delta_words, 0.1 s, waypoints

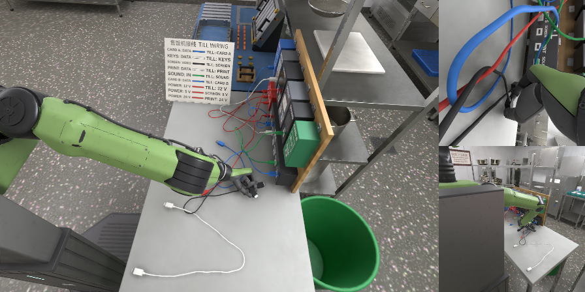R 146 796 386, 55 63 -55, 70 1 71, 7, tips 15 31 124, 15 63 125, 7 44 65, -10 42 58. Base. Camera 1628, 2 79 61, 100 -2 0

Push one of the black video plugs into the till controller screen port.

R up 2 tipaway 0 close 7t502511497i502489497m500501499r500500500 B500500500
